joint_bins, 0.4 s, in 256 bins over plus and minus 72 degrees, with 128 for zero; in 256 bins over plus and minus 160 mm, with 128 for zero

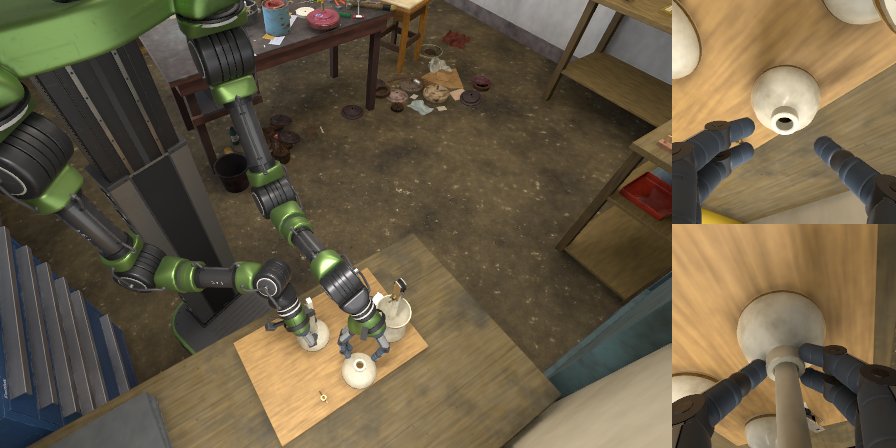R joints -33 3 99 -28 -72 -108, 506 22 875, 11 28 -95, -86 51 5, 25, tips 0 -22 145, 12 21 146, -12 20 146. L joints -17 19 83 -18 -63 -127, 659 46 917, 14 -28 -95, 89 45 0, 50, tips 0 34 146, 12 -33 147, -12 -32 147. Torso joints 690. Base. Camera 826 -237 1890, -40 45 -80, 76 65 -1

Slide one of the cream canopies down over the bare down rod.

128 128 129 128 127 127 74 128 119 129 128 136 129 128 136 128 127 129 119 126 135 131 101 128 128 128 128 128 128 128 128 128 128 128 128 128
